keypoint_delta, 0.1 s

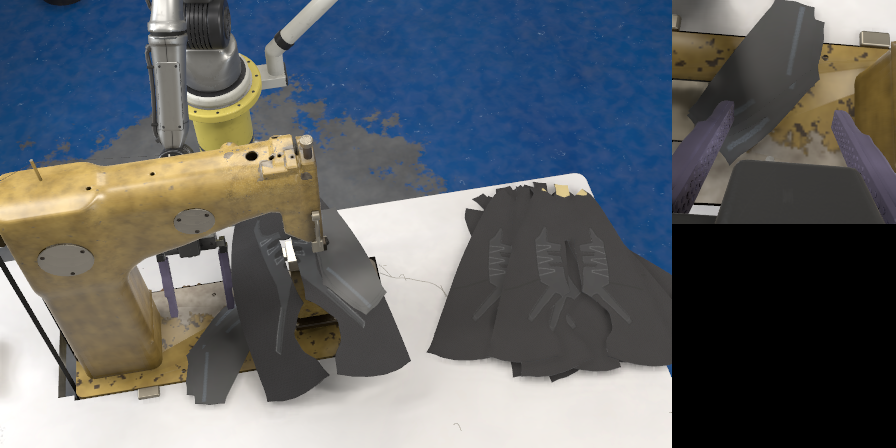R -266 1219 728, 9 81 -58, -99 0 -15, 80. Camera 2036, -3 81 59, 100 4 0

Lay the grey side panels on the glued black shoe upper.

R504500471495500495494500502
